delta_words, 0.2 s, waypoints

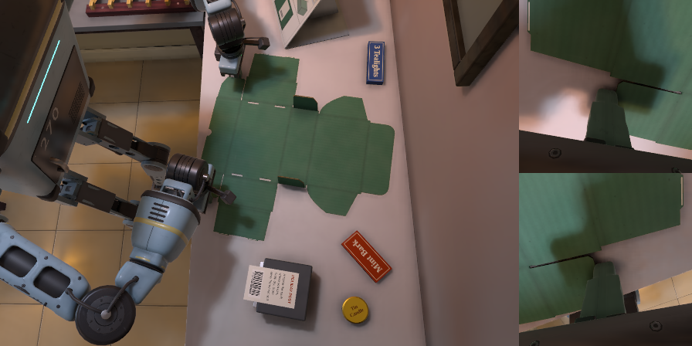R -221 993 252, -1 100 -2, -20 -2 -98, 0. L -149 993 616, 0 100 1, -19 1 -98, 0. Base. Camera 1005, -8 95 30, 100 9 0

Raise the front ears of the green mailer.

R right 2 up 19 away 9 tipaway 1 open 1 L left 1 up 20 near 11 tipnear 1 B500500500
